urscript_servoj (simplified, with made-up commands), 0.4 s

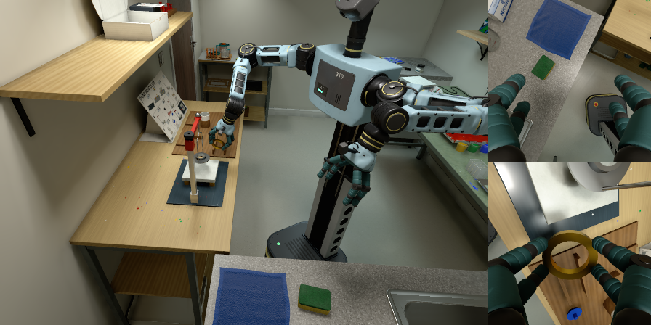R joints 82 54 -111 107 -125 70 -71, 483 -275 141, 26 -22 -94, 68 -65 34, 47, tips 19 -31 130, 19 32 131, -19 34 131, -19 -33 131. L joints 59 109 -50 131 -86 67 -68, 402 389 374, 42 -3 -91, -9 -100 0, 99, tips 19 58 131, 19 -57 131, -19 -58 131, -19 58 131. Torso joints 925. Base. Camera 909 777 886, -38 -70 -60, -89 45 4
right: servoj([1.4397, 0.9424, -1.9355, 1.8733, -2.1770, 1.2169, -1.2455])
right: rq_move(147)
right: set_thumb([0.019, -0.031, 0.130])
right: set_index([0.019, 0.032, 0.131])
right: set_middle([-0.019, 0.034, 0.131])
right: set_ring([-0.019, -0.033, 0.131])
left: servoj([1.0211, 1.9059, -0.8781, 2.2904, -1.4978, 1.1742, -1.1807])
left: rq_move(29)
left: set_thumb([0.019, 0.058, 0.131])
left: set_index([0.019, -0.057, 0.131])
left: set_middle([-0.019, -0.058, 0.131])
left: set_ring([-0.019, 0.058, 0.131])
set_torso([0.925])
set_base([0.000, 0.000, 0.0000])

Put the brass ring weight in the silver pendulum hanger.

right: servoj([1.4312, 0.6184, -1.9016, 1.7256, -2.2301, 1.3185, -1.1962])
right: rq_move(182)
right: set_thumb([0.018, -0.017, 0.127])
right: set_index([0.021, 0.008, 0.124])
right: set_middle([-0.017, 0.008, 0.124])
right: set_ring([-0.017, -0.008, 0.124])
left: servoj([1.0228, 1.9098, -0.8796, 2.2927, -1.4947, 1.1717, -1.1823])
left: rq_move(27)
left: set_index([0.019, -0.058, 0.131])
set_base([0.000, 0.000, 0.0002])
